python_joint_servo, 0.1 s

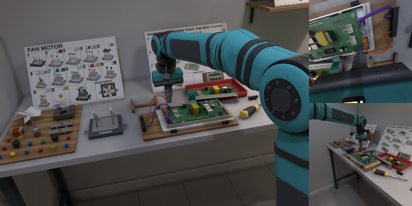R joints -26 6 94 0 80 13, 653 294 85, 0 0 -100, -23 97 0, 0. Camera -210 266 566, 86 9 -50, 5 -100 -8
arm.servo_j([-0.462, 0.111, 1.640, -0.003, 1.388, 0.230])
arm.gripper.move(0.000)

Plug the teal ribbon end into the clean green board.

arm.servo_j([-0.453, 0.105, 1.619, 0.003, 1.411, 0.229])
arm.gripper.move(0.040)
